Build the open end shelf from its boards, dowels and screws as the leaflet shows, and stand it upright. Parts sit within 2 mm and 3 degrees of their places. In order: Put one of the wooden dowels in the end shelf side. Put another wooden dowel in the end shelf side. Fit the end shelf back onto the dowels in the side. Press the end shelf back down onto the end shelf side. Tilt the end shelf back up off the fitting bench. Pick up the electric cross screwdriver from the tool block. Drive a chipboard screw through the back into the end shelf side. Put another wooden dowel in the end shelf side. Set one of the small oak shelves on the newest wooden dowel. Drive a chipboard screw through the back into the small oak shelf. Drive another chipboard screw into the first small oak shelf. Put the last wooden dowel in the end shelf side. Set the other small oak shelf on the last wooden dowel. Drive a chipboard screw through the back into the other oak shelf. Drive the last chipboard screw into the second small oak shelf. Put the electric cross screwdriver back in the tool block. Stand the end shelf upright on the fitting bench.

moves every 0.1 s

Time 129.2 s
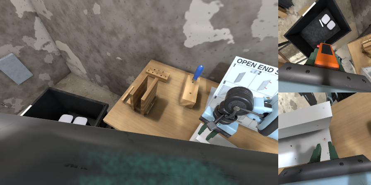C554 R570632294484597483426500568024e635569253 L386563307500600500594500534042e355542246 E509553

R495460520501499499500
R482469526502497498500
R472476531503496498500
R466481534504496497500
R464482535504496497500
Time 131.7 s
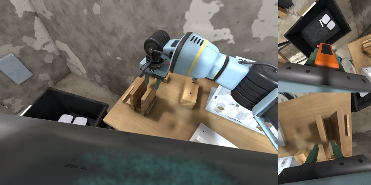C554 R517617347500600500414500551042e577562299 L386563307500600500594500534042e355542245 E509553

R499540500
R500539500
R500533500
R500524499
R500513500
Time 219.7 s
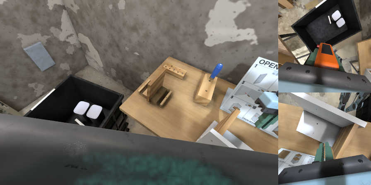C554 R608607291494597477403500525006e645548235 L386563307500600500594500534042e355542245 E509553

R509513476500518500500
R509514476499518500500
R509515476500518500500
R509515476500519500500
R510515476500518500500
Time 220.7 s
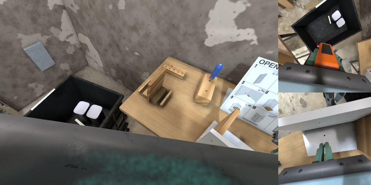C554 R615625268482597484434500575006e646544208 L386563307500600500594500534042e355542245 E509553

R495529491
R494531493
R494530494
R496518496
hold
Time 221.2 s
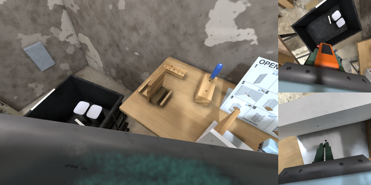C554 R612640264481597484435500576006e646547211 L386563307500600500594500534042e355542245 E509553

R500500500
hold
R500501500
R497506499
R495512498
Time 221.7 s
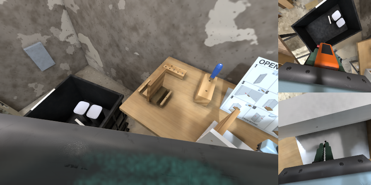C554 R611642264481597484435500576006e646547212 L386563307500600500594500534042e355542245 E509553

R496513499
R498510500
hold
hold
hold
R500501500
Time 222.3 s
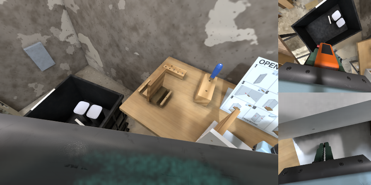C554 R610645264481597484435500576006e646549214 L386563307500600500594500534042e355542245 E509553

R500502500
R500503500
R500504500
R500504500
R500504500
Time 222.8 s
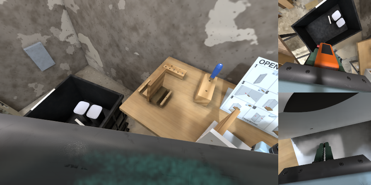C554 R610647264481597484435500576006e646549215 L386563307500600500594500534042e355542245 E509553

hold
hold
hold
R501504500
R501508500
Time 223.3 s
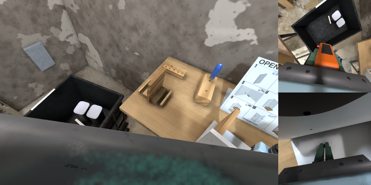C554 R610648264481597484435500576006e646550215 L386563307500600500594500534042e355542245 E509553

R501511500
R501512500
R501510500
hold
hold
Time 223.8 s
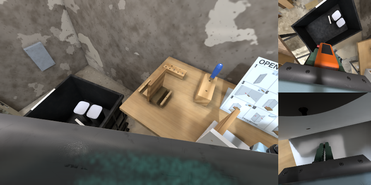C554 R611650264481597484435500576006e646551216 L386564307500600500594500534042e355542245 E509553

hold
R501502500
R500498500
R500497500
hold
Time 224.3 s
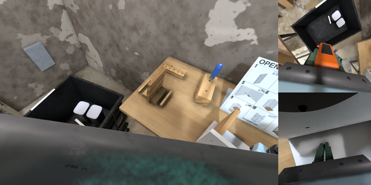C554 R610650264481597484435500576006e646551216 L386563307500600500594500534042e355542245 E509553

hold
hold
R500498500
R500500500500500500518
hold
hold
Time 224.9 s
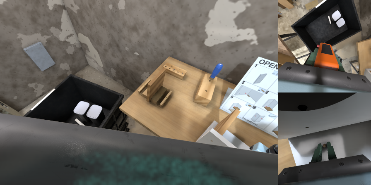C554 R610650264481597484436500576024e646551216 L386563307500600500594500534042e355542245 E509553

hold
R500498500
R501485500
R502469502
R506456505
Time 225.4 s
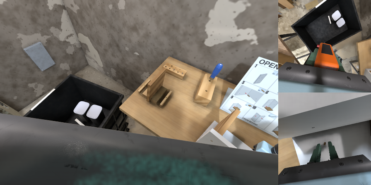C554 R611643264481597485436500576024e646548213 L386563307500600500594500534042e355542245 E509553

R509451508500500500518
R505452514
R497456519500500499500
R487462526501499499500
R478466531502498499500
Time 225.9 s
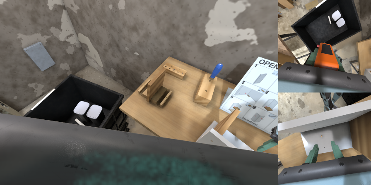C554 R611618273483597486435500576042e646544211 L386563307500600500594500534042e355542245 E509553

R472469534502497498500
R470471536502497498500e499506544
R469472536502498498500
R470473536502498498500
R468479536501497499500
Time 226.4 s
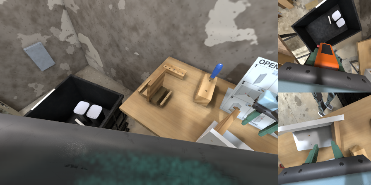C554 R595603292487599489432499573042e645547234 L386563307500600500594500534042e355542245 E509553

R467484538502497498500
R466490540502498498500
R465495541503498498500
R464499541503497498500e474500549
R464500541503497498500
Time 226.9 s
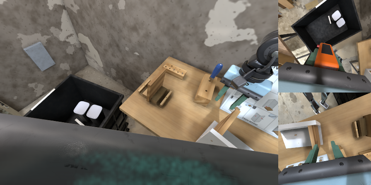C554 R577598313491599492428500569042e634549262 L386563307500600500594500534042e355542245 E509553

R464500541502497498500
R465501541502498499500
R465501542503498499500
R465501541503497498500
R464500541503497498500
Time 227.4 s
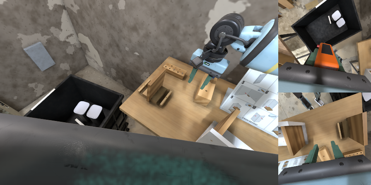C554 R557598336495600495424500566042e614549285 L386564307500600500594500534042e355542245 E509553

R464500541503498498500
R465501541503498498500
R465501541503497498500
R466500541503497498500
R468500539503498498500
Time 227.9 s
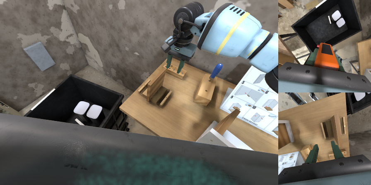C554 R538598358499600498421500562042e587547299 L386563307500600500594500534042e355542245 E509553

R479500525
hold
hold
hold
R501501500500499500500
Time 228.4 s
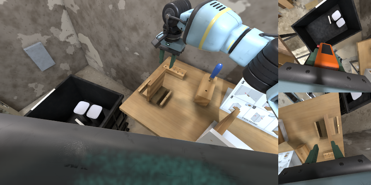C554 R533598365500600500421500561042e577546302 L386563307500600500594500534042e355542245 E509553

hold
R496509502500500500500
R491526504
R487540505500501501500
R487543505
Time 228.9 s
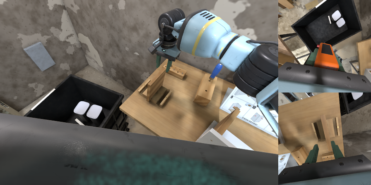C554 R529608366500600500421500561042e572551302 L386564307500600500594500534042e355542245 E509553

R491541504
R496540501
R500540500
R501539500
R500534500
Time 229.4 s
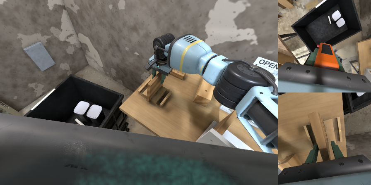C554 R527630367499600500421500562042e564562301 L386563307500600500594500534042e355542245 E509553

R499524500
R500514500
R500506500
hold
hold
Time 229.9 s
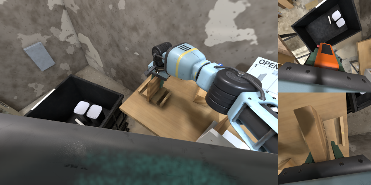C554 R527637367499600500421499562042e561565300 L386564307500600500594500534042e355542245 E509553

R501500500501500500460
R501500500500500500460
R500500500500500500465
hold
hold
R500500500
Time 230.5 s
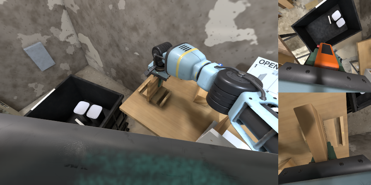C554 R527637367499600501421499562018e561565300 L386564307500600500594500534042e355542245 E509553

hold
hold
R500492500
R500483500
R501470500
R501464498500499501500
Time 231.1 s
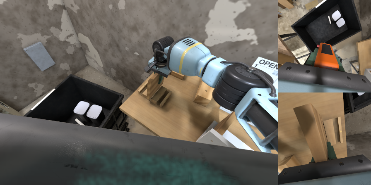C554 R527628367499600501421499561018e565562301 L386563307500600500594500534042e355542245 E509553

R506463494500494500500
R511468488499489500500
R516472483499485500500
R518473481499483500500
R519474480499481500500
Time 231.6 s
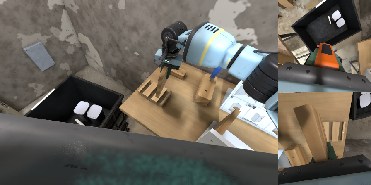C554 R534612359500600501409499540018e581554300 L386564307500600500594500534042e355542245 E509553

R519474480500481501500
R519474479499481501500
R519474479499481500500
R519474479499481500500
R519474480500481500500
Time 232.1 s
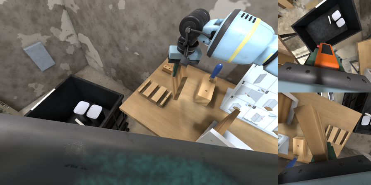C554 R545598348499600501400499506018e599548295 L386564307500600500594500534042e355542245 E509553

R519474480500481500500
R519475479499481500500
R520477479499481500500
R520480478499481500500
R521484477499482500500
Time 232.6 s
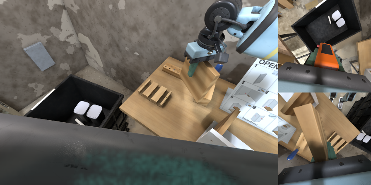C554 R554587338499600501403499474018e612542287 L386564307500600500594500534042e355542245 E509553

R523488475499482500500
R524491475500481500500
R524494474500481500500
R525497473499482500500
R526499472499482500500
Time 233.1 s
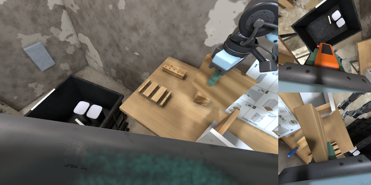C554 R568584322499600500420500440018e625541275 L386564307500600500594500534042e355542245 E509553

R526499472499481500500
R525499472499481500500e522498470
R525499472499482500500
R525499473500482500500
R526500473500482500500
